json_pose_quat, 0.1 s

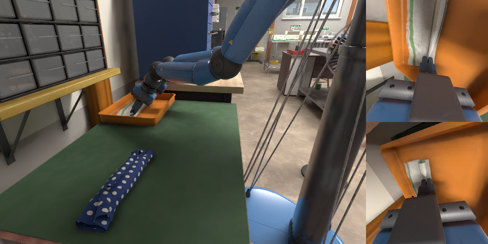R 716 -65 793, 55 14 -82, -80 -21 -57, 2. L 673 104 793, 55 14 -83, -80 -20 -56, 2. Base. Camera 88 802 1129, 40 -82 -41, -90 -43 -1
{"right": {"position": [0.716, -0.065, 0.793], "rotation": [0.235, -0.755, 0.585, -0.182], "gripper": 0.002}, "left": {"position": [0.673, 0.104, 0.793], "rotation": [0.232, -0.754, 0.586, -0.182], "gripper": 0.002}, "base": [0.000, 0.000, 0.000]}

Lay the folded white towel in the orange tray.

{"right": {"position": [0.715, -0.065, 0.795], "gripper": 0.026}, "left": {"position": [0.671, 0.104, 0.794], "gripper": 0.026}}
